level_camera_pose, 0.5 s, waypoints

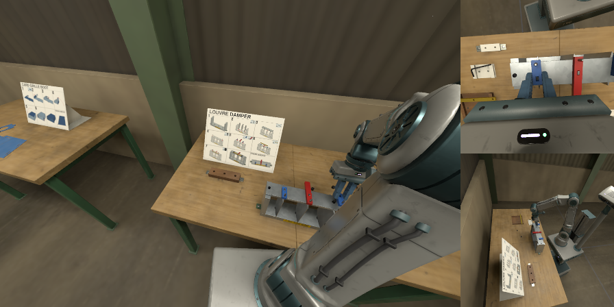R 381 471 281, -6 96 -27, -97 0 23, 17. Base. Camera 679, 0 69 72, 100 0 0
R595618320494596473403500523017 B500500500

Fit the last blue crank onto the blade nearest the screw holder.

R595619320492596473403500526000
